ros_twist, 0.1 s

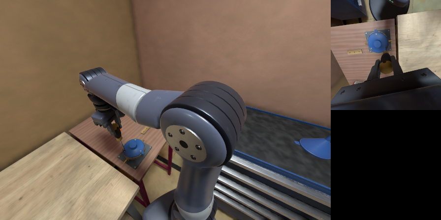R 404 187 232, 1 0 -100, -74 67 -1, 31. Base. Camera 19 121 612, 71 -30 -64, -39 -92 0

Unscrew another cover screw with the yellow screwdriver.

twist: {linear: {x: -0.005, y: 0.002, z: -0.010}, angular: {x: 0.01, y: -0.02, z: 1.09}}
gripper: {position: 0.021}
cmd_vel: {linear: {x: 0.000, y: 0.000}, angular: {z: 0.00}}
